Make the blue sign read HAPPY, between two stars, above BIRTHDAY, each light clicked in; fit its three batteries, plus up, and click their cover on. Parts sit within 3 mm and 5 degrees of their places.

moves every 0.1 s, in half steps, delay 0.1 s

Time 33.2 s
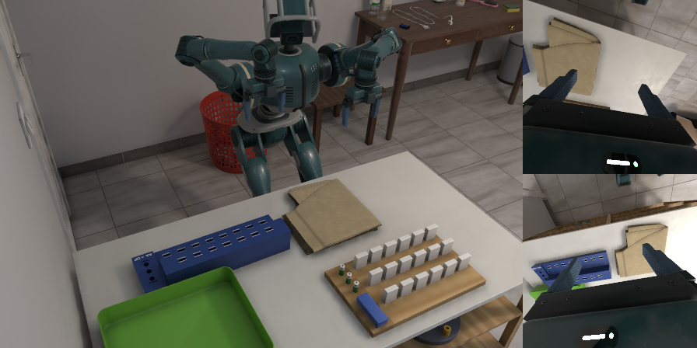C538 R500706592499600500589501546110e438667633 L580718606500600500588500547110e611676673

hold
B500500498
B501500493
B502501486
B503502478
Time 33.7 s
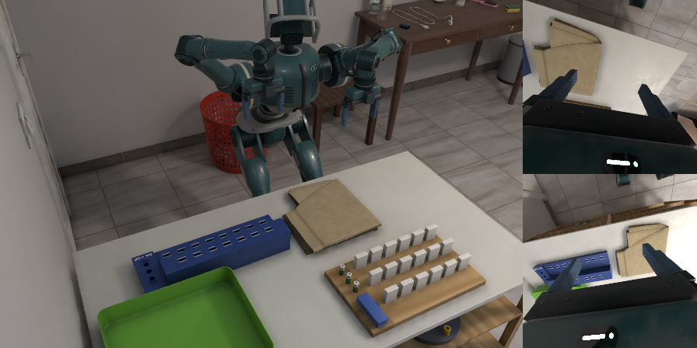C538 R498706593499600500589501545110e438667633 L579718605500600500589500546110e611676672

B503502471
B504502464
B505502458
B506503452
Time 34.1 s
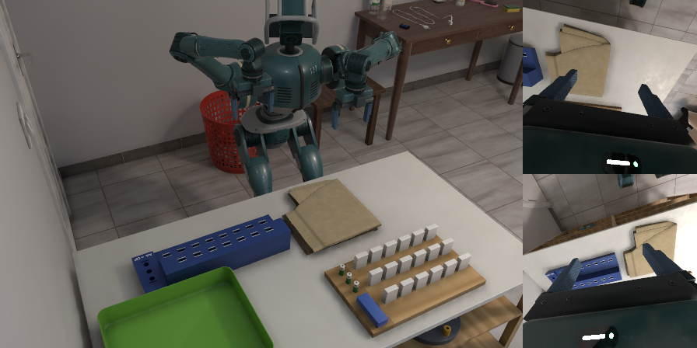C538 R488706594499600500593501536110e433667640 L570718599500600500593500537110e609676664

B507503446
B507503441
B507503436
B508504431
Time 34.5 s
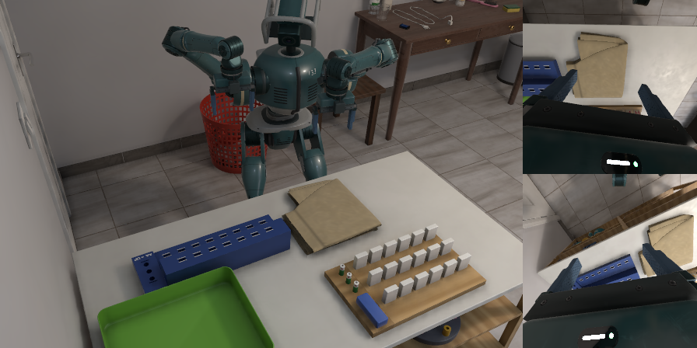C538 R474706598499600500597501522110e425667653 L556718591500600500597500523110e602676648

B509504427
B510504424
B510504421
B510504419
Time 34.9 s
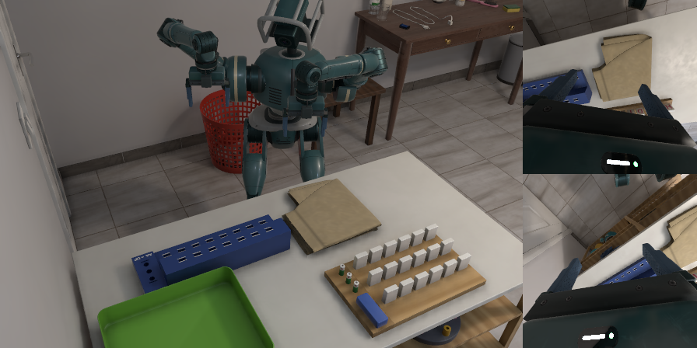C538 R454706608499600500600501501110e417667672 L532718584500600500600500501110e590676629

B510504418
B510504417
B510505416
B510505418
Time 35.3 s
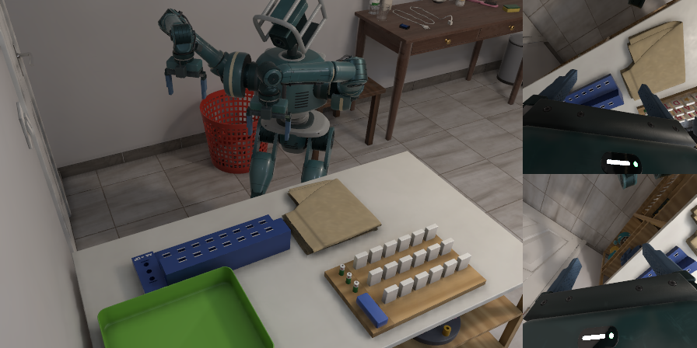C538 R431706628499600500596501472110e414667696 L499718582500600500596500473110e570676611

B509504419
B509504421
B509504424
B510504425
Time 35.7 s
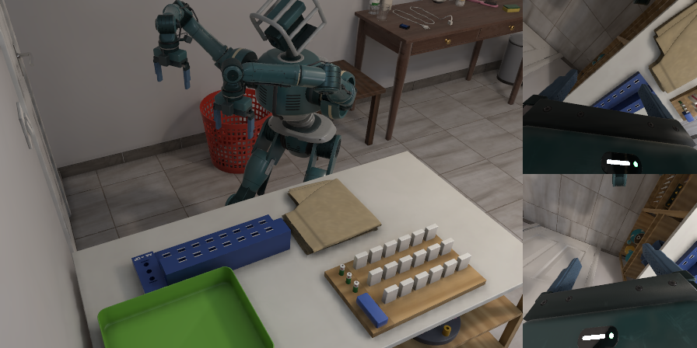C538 R417706649500600500586501450110e418667720 L472718588500600500587500450110e548676599

B509504430
B508503434
B507503437
B507503443
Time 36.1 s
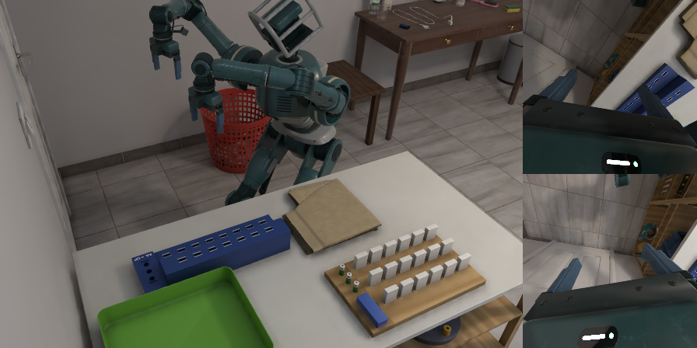C538 R410706670500600501574501432110e425667739 L450718599500600500574500433110e526676593

B506503449
B505503454
B505502460
B504502467
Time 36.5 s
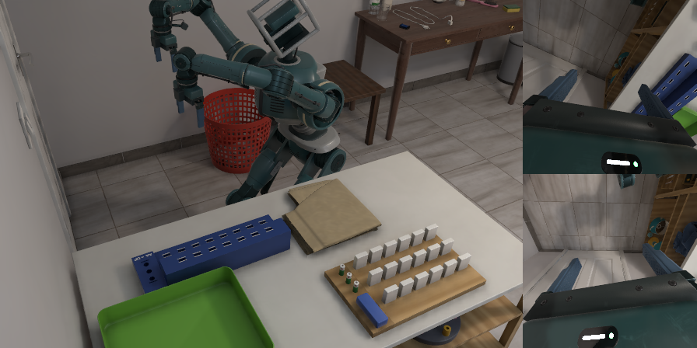C538 R407706684500600501564501423110e434667752 L437718608500600500564500423110e509676592

B503502474
B502501482
B501500489
B501500496
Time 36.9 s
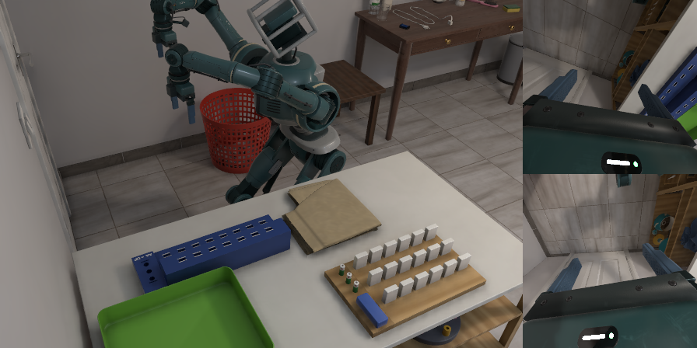C538 R407706693500600501557501418110e439667758 L430718614500600500557500418110e501676592

hold
hold
hold
hold
R500496500 L500496500
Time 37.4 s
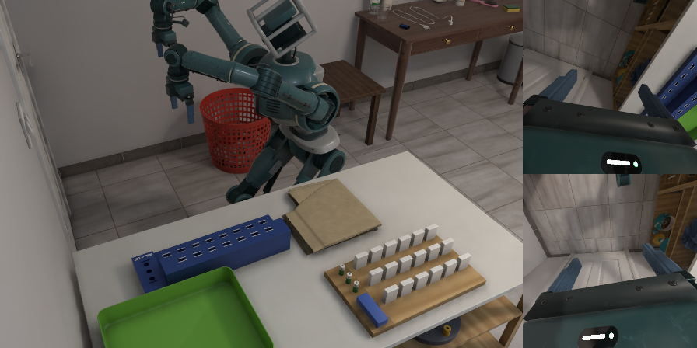C538 R406706693500600501557501418110e439667759 L430718615500600500557500418110e500676592

R500484500e500484500 L500484500e500484500
R500466500e500466500 L500466500e500466500
R500452500e500456500 L500452500e500456502
R500450500e502456498 L500450500e498456502
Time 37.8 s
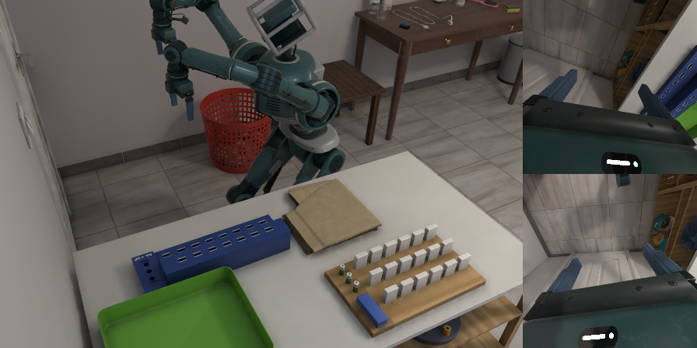C538 R406702693500600501557501417110e439663759 L429714614500600500557500418110e500672592

R500454500e502456498 L500452500e500456502
R500458500e500458500 L500458500e500458500
R500460500e500458500 L500460500e500460500
R500468500e498462502 L500470500e500462498
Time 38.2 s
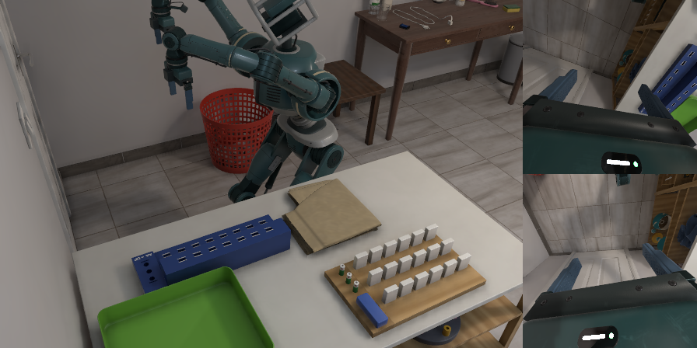C538 R406691693500600501557501418110e439654758 L430703614500600500557500418110e500662593

R500482500e497472505 L500484500e499472496
L500496500
hold
hold
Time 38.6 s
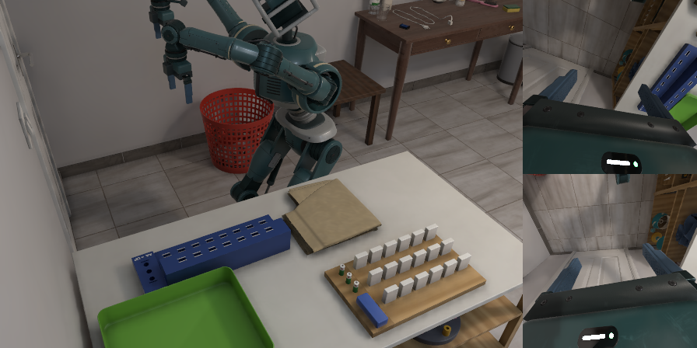C538 R406687693500600501557501418110e439648759 L430699615500600500557500418110e500656592

hold
hold
L500500498
L501500492502496500500
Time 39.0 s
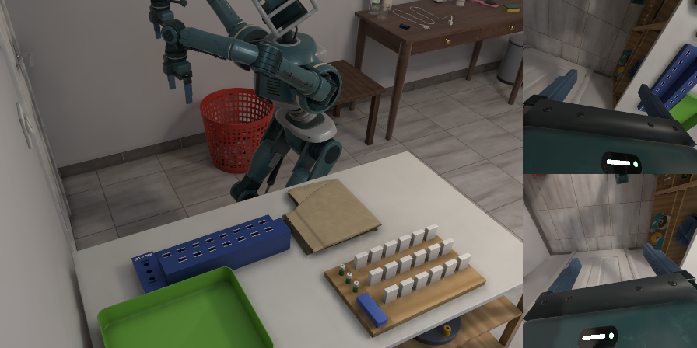C538 R406687693500600501557501418110e439648759 L430699615500600500557500418110e500657592

L501500482502492502500
L503500469505488503500
L505502457507482503500e515516467
L508504444509476503500e518524459
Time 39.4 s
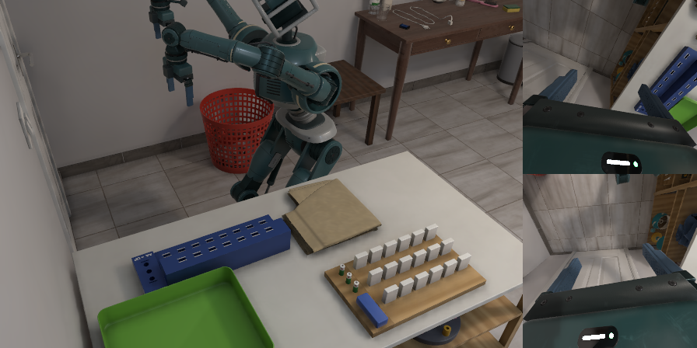C538 R406687693500600501557501418110e439648759 L430699611499600502561502421110e502657590

L510508434510474502500e524524456
L514510423511468504500e531526451
L521514414513462504500e538532446
L528518403512460502500e544536445
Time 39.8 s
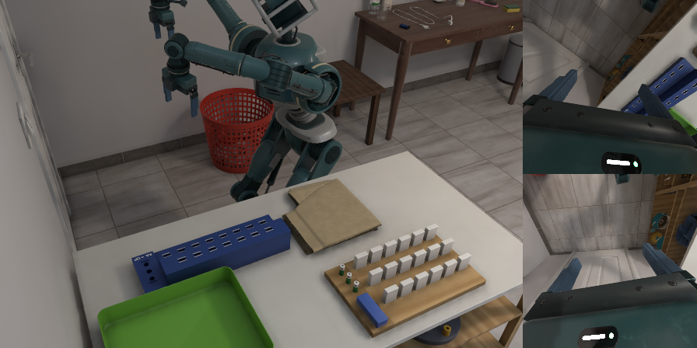C538 R406687693500600501557501418110e439648759 L433701594494599510578510439110e507663580

L536524393514454502500e552542443
L545532386514450502500e560546444
L556538380514446500500e569548447
L570544376514442498500e577554450
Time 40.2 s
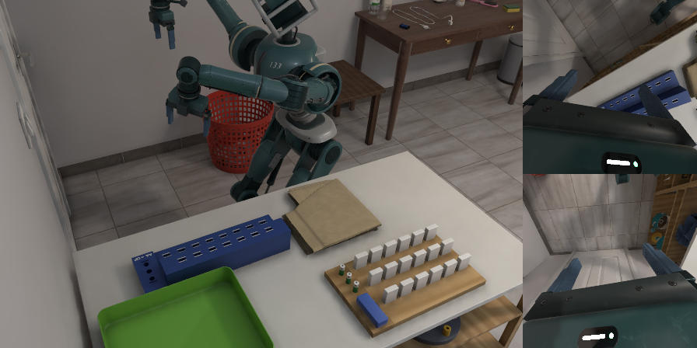C538 R406687693500600501557501418110e439648759 L442707570488598517595517472110e518672567

L582550376514440498500e582556455
L594556376514436496500e590556464
L609558380513434494500e595554473
L622562388511434492500e596552481
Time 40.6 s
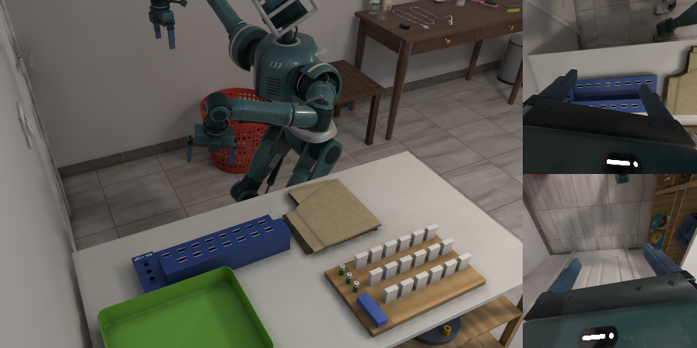C538 R406687693500600501557501418110e439648759 L461719543481596521597515521110e537684557

L635564394511434490500e604550494
L647562405509432491500e606546502
L659560415508430489500e607542512
L663556430508432487500
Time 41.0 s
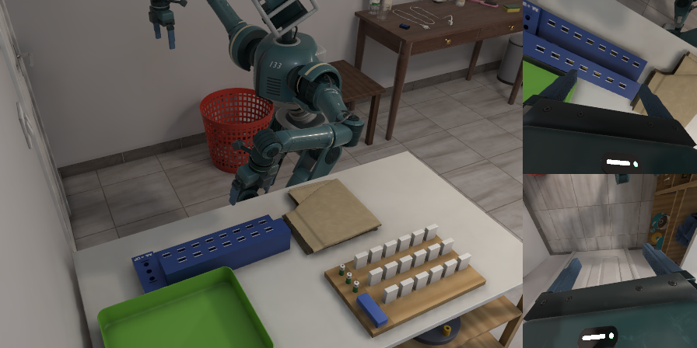C538 R406687693500600501557501418110e439648759 L492733521477596517574505567110e560695555

L669552442506434485500
L669544456504438485500
L671536468502438484500
L665526481502440484500
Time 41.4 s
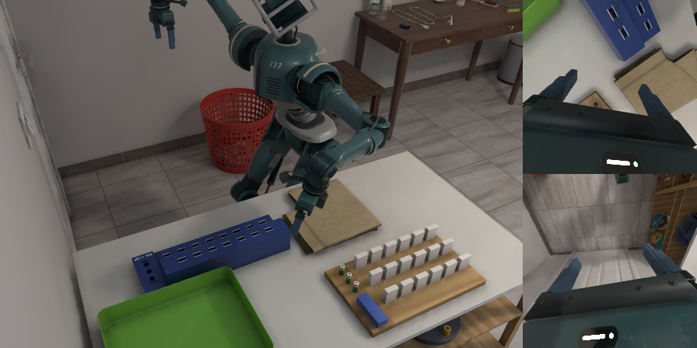C538 R406687693500600501557501418110e439648759 L530744509480597511532496595110e582701562

L657520492502446484500
L650514499500450484500
L640506505498452486500
Re500502500 L625500511498458486500e550490547
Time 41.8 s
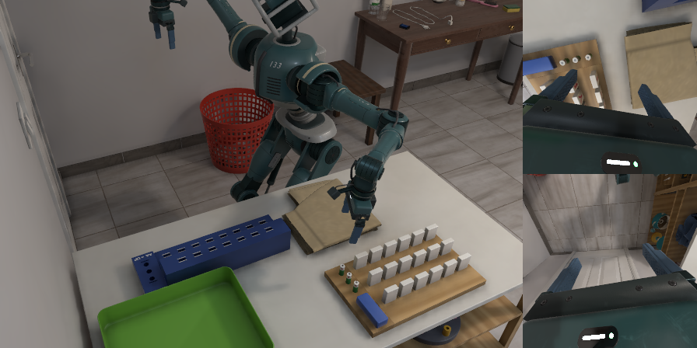C538 R406687693500600501557501418110e439648759 L564747508489599504491494599110e598702572

L610498516498464486500
L594496516498468488500
L575494515499474492500
L561494513499480492500
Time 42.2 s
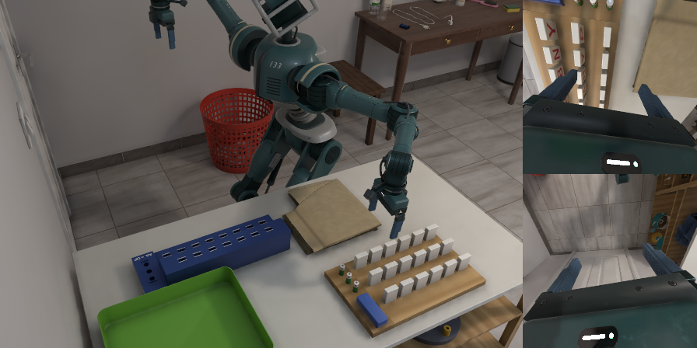C538 R406687693500600501557501418110e439648759 L587747511497600501464498593110e607700581

L540494510499486494500
L523496507499492496500
L509500503
hold
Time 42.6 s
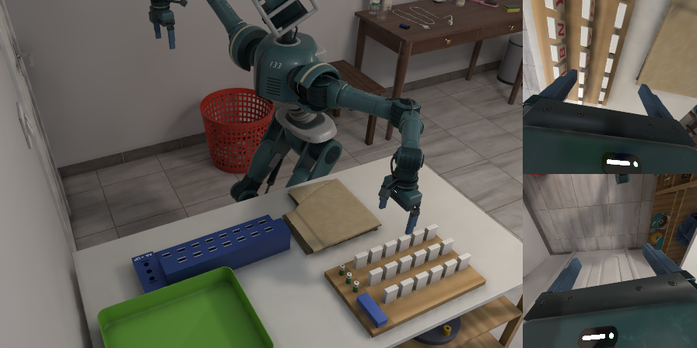C538 R406687693500600501557501418110e439648759 L595746513500600500456500590110e610699585

hold
hold
L500518500500500500460
L500536500500500500460
L500546500500500500460
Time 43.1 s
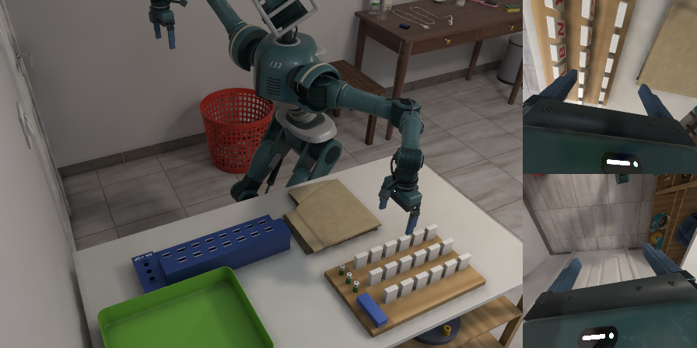C538 R406687693500600501557501418110e439648759 L595747513500600500456500590110e611699586

L500550500500500500460
L500548500500500500460
L500540500500500500460
L500524498500500500460
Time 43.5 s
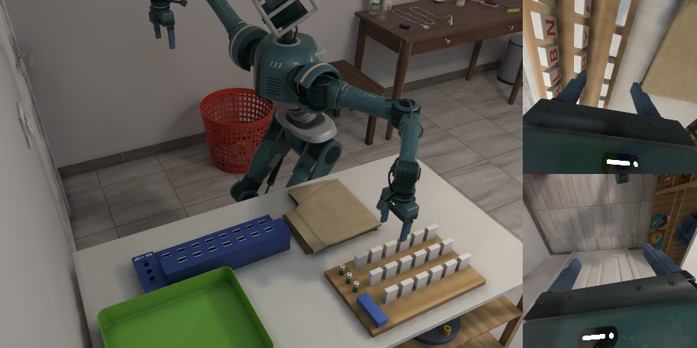C538 R406687693500600501557501418110e439648759 L595758513500600500456500590074e611700586

L500506500500500502462
L500500500
hold
hold
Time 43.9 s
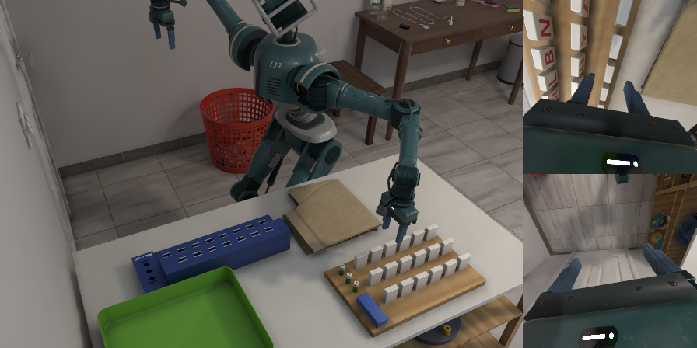C538 R406687693500600501557501418110e439648759 L595761513500600500456499590049e611700586

hold
hold
L500516500
L500536500498500498500
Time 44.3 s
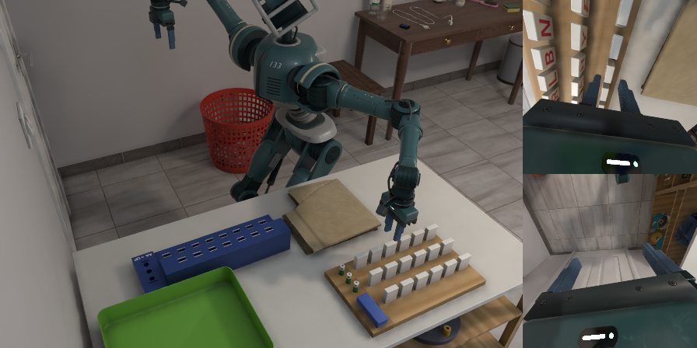C538 R406687693500600501557501418110e439648759 L595761513499600500456499590032e611700586

L502554500e499512496
L502564500
L502558498
L502542500
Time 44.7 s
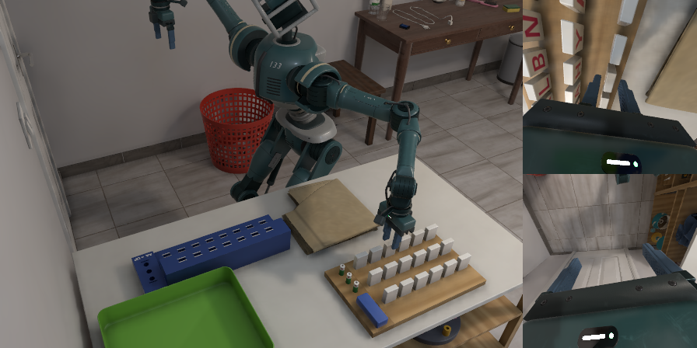C538 R406687693500600501557501418110e439648759 L595772513500600500456500590032e610702585

L500522500
hold
L500500500
L500500500500500500468
hold
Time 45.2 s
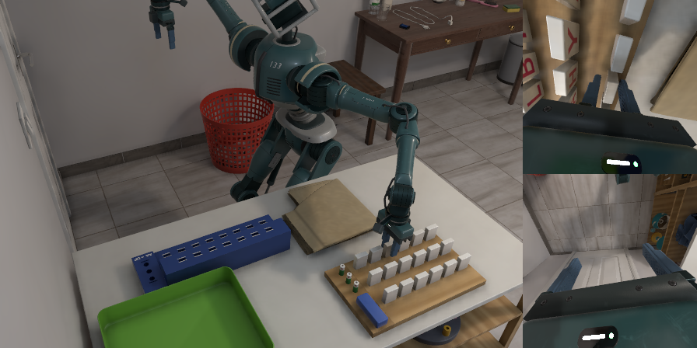C538 R406687693500600501557501418110e439648759 L595777513500600499456501590032e609702584

hold
hold
hold
hold
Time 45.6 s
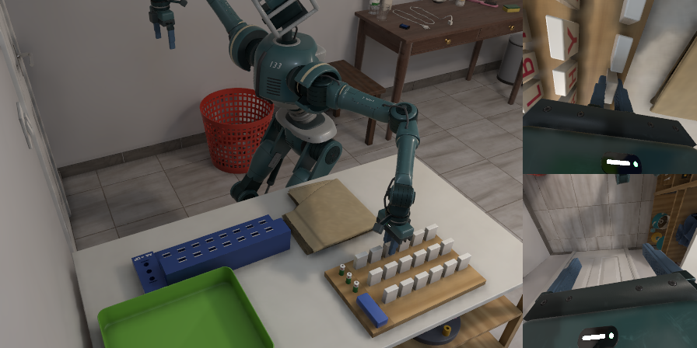C538 R406687693500600501557501418110e439648759 L595777513500600500456500590015e609702584

L498500502
L494500513
L490500524
L485500535
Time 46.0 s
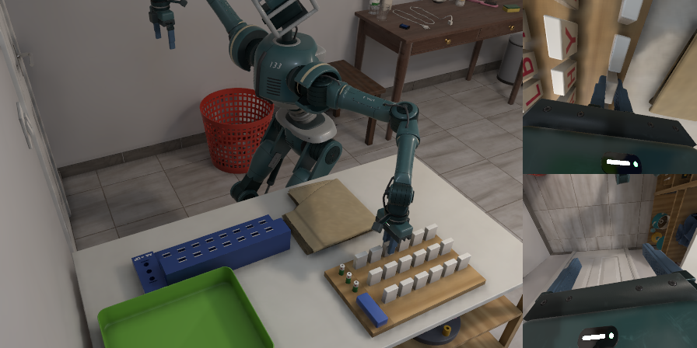C538 R406687693500600501557501418110e439648759 L595777514501600498456502590015e610702585

L482500539
R500500500 L481500537502500500500e516500522
L485500533
hold
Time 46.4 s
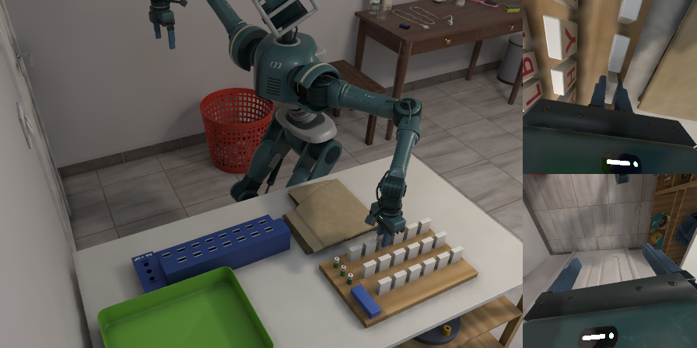C538 R406687693500600501557501418110e439648759 L591777521501600499455502589015e613701589

L498500502
hold
L502500498
hold
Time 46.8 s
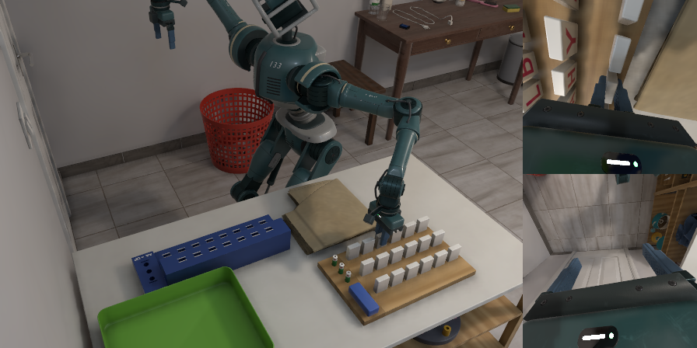C538 R406687693500600501557501418110e439648759 L591777522501600500455501590015e614701590

hold
L500500500500500500513
hold
hold
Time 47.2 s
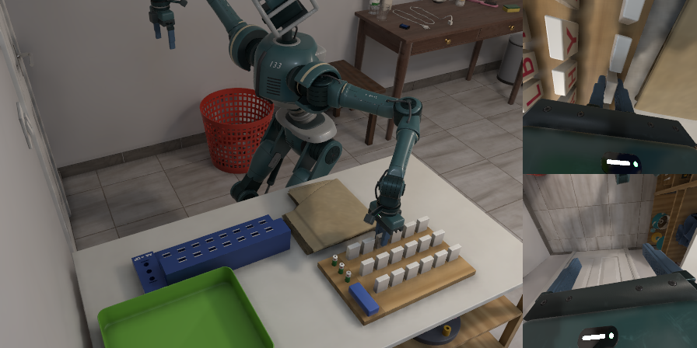C538 R406687693500600501557501418110e439648759 L591777522501600500455501590022e614701590

hold
L500496500
L500476500
L501454496500500500509
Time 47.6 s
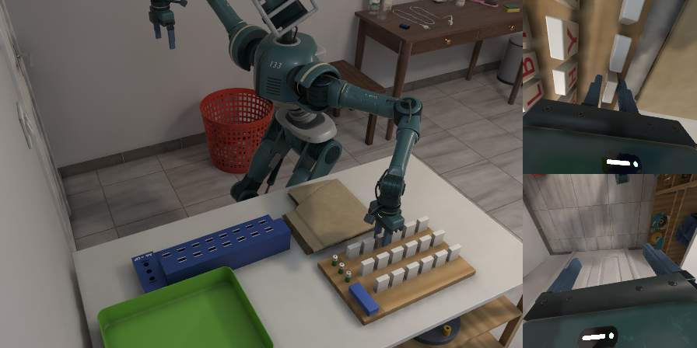C538 R406687693500600501557501418110e439648759 L591776522501600500455501590028e614701590

L512438474498500500500
L527436449498500498500
L537452425496500499500e471506456
L543470410495500497500e457514442
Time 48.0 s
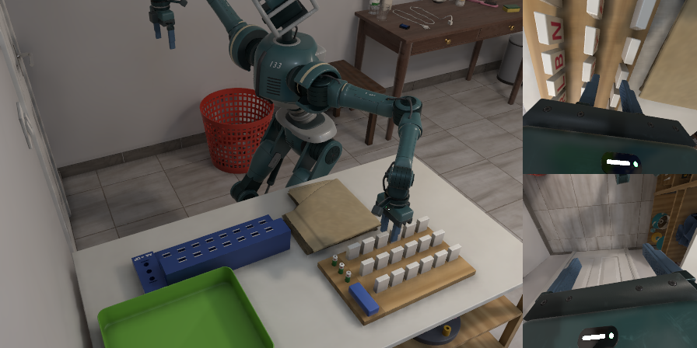C538 R406687693500600501557501418110e439648759 L594765517501600498455502590037e613699589

L543478408493500497500
L543480410493500497500
L534496434
L520516458
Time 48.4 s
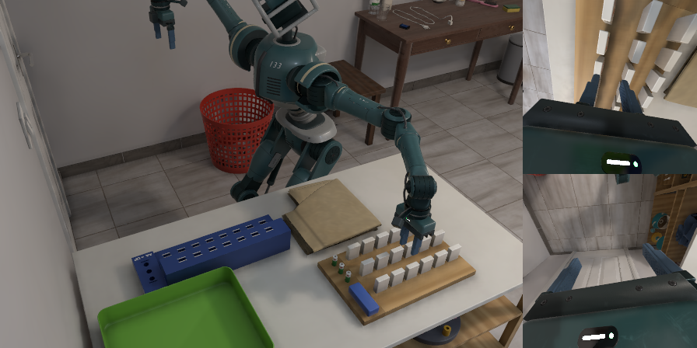C538 R406687693500600501557501418110e439648759 L604759495502600495455506589037e601701575

L512516476496500499500
hold
hold
L500500500500500498500
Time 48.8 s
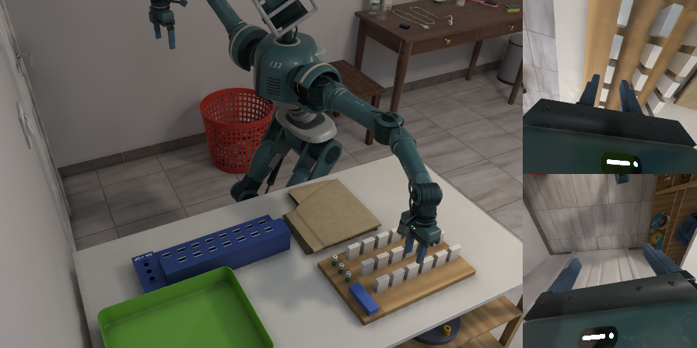C538 R406687693500600501557501418110e439648759 L606761491503600493456507589037e594702569

hold
L500502500
L500514500
L502530500
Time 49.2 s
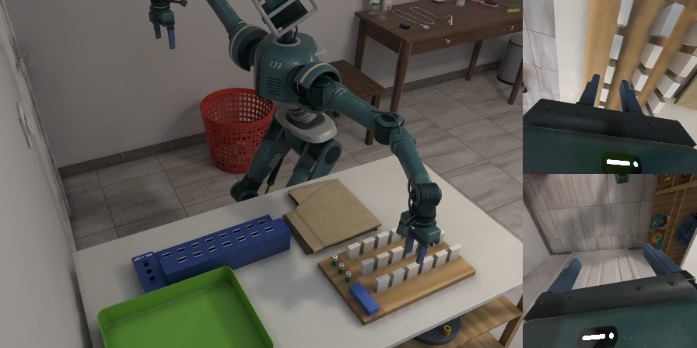C538 R406687693500600501557501418110e439648759 L606762491503600493456508589037e594702569

L502550498
L502564498502500500500
L502560498
L502546498
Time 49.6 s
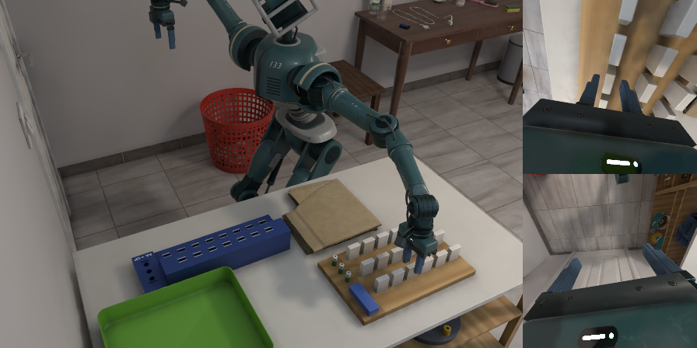C538 R406687693500600501557501418110e439648759 L606773491504600494456507589037e591704567

L502526500
hold
hold
L500498500500500500463
hold
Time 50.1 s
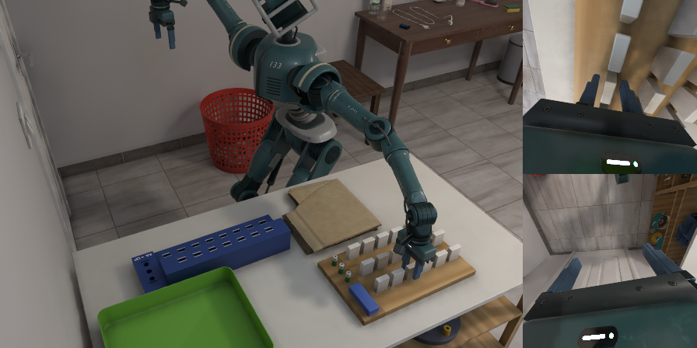C538 R406687693500600501557501418110e439648759 L607778491504600494456507589037e588705565

hold
hold
hold
hold
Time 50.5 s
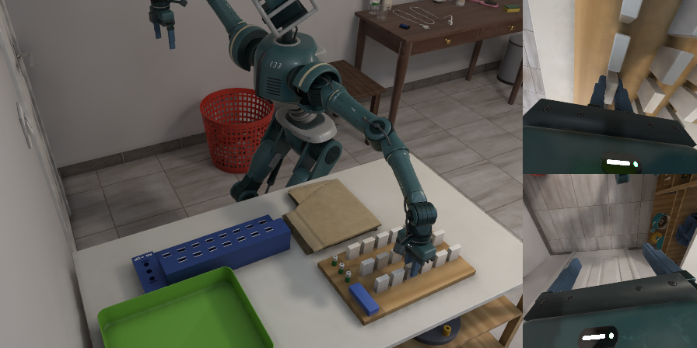C538 R406687693500600501557501418110e439648759 L607778491504600494456507589016e588705565

hold
L500480500
L500456500
L489430506
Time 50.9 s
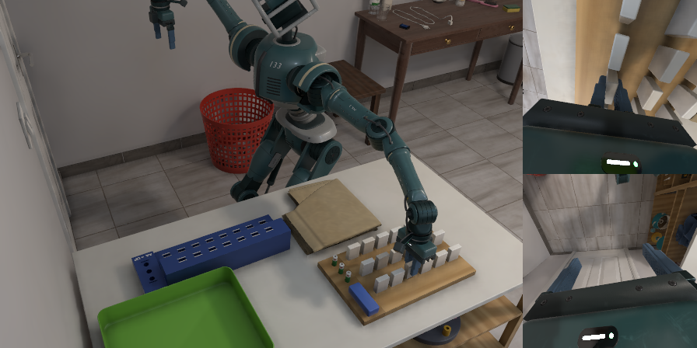C538 R406687693500600501557501418110e439648759 L607776491504600494456507589015e589705566

L474414514
L451426526
L427452538e544494536
L410476546502500500500e535498531
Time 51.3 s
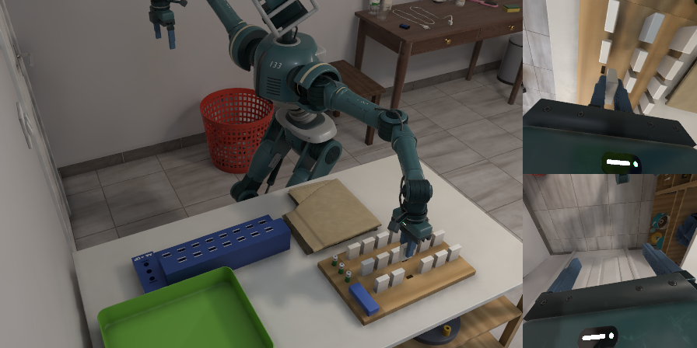C538 R406687693500600501557501418110e439648759 L599759495504600493456508589015e598701572

L405492551504500501500e523502521
L403500551
L402500549
L400500550503500504500
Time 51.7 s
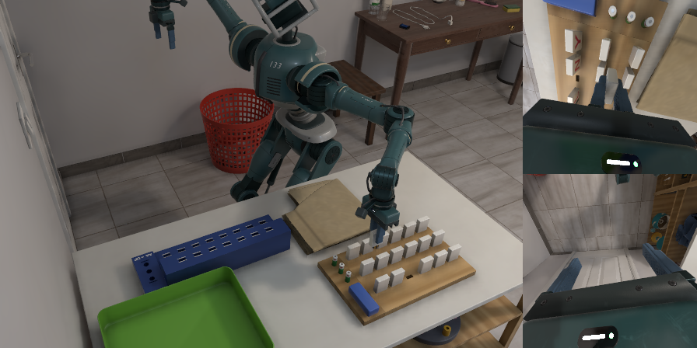C538 R406687693500600501557501418110e439648759 L578757506504600494456507589015e604701578

L402500549505500503500
L403500551
L404498549
L404498549502500502500
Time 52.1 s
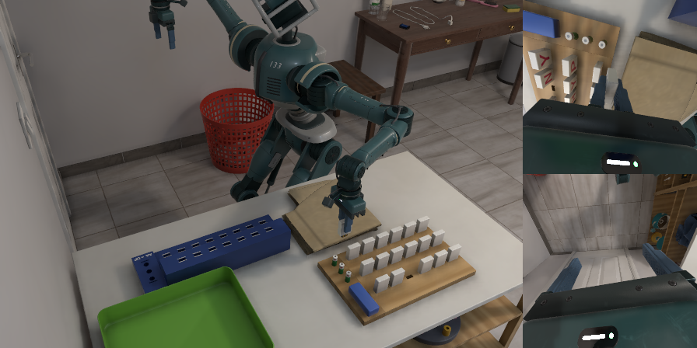C538 R406687693500600501557501418110e439648759 L557756516503600496455505589015e603701577

L404498549
L404498549502500502500
L404498549502500502500
L404498549502500502500
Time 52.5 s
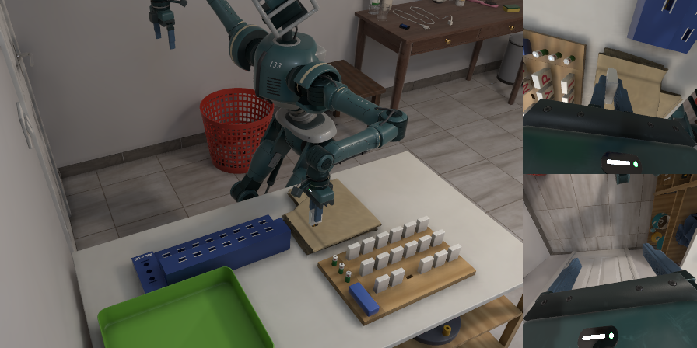C538 R406687693500600501557501418110e439648759 L536756527502600497455503589015e597701572

L404498547502500502500
L402498549502500502500
L402498549502500502500
Re500500498 L406506547502500502500e434504468
